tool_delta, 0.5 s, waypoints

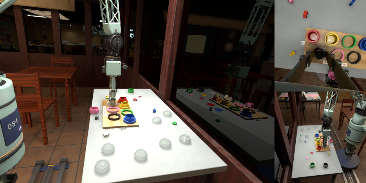R -132 347 881, 0 100 0, 22 0 -97, 54. Base. Camera 385, 2 31 95, 100 -7 0

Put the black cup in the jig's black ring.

R500500484500500500514
